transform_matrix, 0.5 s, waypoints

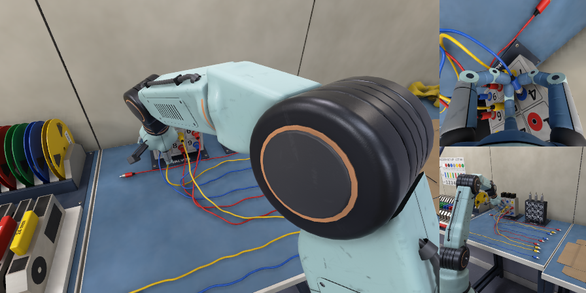R 608 190 82, 49 -1 -87, 85 20 48, 9, tips 0 -12 130, 10 11 133, -10 -2 130. Base. Head -18 38. Camera 76 184 488, 75 -24 -62, -31 -95 0
matrix: -0.171 0.855 0.490 0.608 0.980 0.199 -0.005 0.190 -0.102 0.479 -0.872 0.082; gripper: 0.009; thumb: 0.000 -0.012 0.130; index: 0.010 0.011 0.133; middle: -0.010 -0.002 0.130
base: 0.000 0.000 0.000
head: -0.313 0.664

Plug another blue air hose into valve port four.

matrix: -0.220 0.823 0.524 0.612 0.965 0.264 -0.009 0.188 -0.145 0.503 -0.852 0.086; gripper: 0.000; thumb: 0.000 -0.010 0.129; index: 0.001 0.005 0.126; middle: -0.004 0.000 0.127
